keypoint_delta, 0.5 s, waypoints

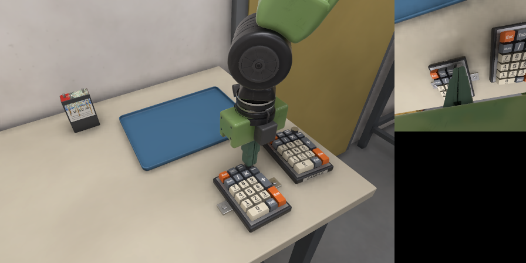R 82 420 388, 0 100 0, 89 0 46, 0. Base. Camera 452, -3 65 76, 100 5 0

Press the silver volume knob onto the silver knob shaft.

R500511500496501498504501502 B500500500
